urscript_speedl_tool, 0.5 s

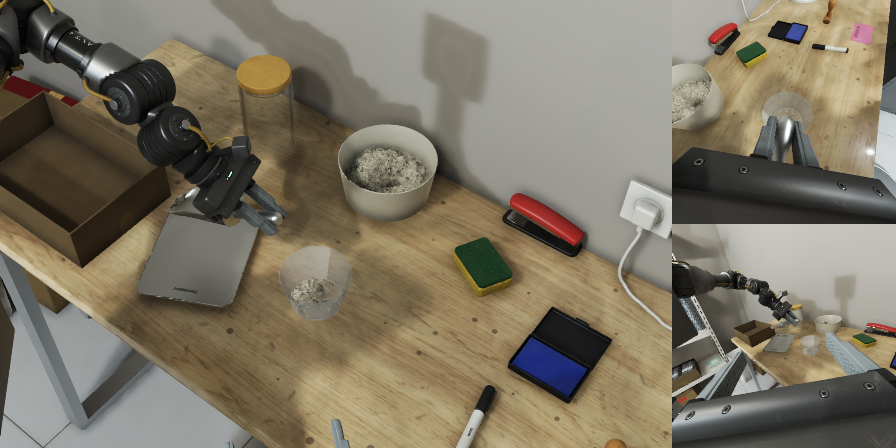R -70 914 486, -20 7 98, 98 -4 20, 110. L -112 1044 938, 69 70 -17, -41 18 -89, 22. Camera 2080, -1 75 67, 100 1 0

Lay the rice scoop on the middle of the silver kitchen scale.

speedl(in_tool([0.000, 0.000, 0.000, 0.00, 0.00, 0.00]), a=5) # right
rq_move(0) # right
speedl(in_tool([-0.120, 0.036, -0.017, 0.36, -0.31, 0.34]), a=5) # left
rq_move(255) # left
